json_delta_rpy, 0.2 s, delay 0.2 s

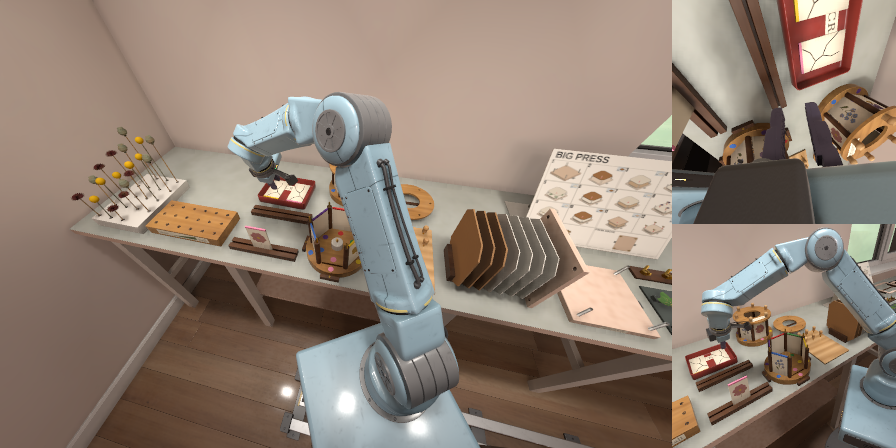R 642 170 972, 30 -17 -94, 80 -49 35, 22. Base. Head -18 49. Camera 14 161 1457, 63 -20 -75, -31 -95 0

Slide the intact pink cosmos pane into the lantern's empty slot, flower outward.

{"arm": {"position": {"x": -34.8, "y": 25.0, "z": -7.3}, "rotation": {"roll": 3.0, "pitch": 4.7, "yaw": 0.5}}}
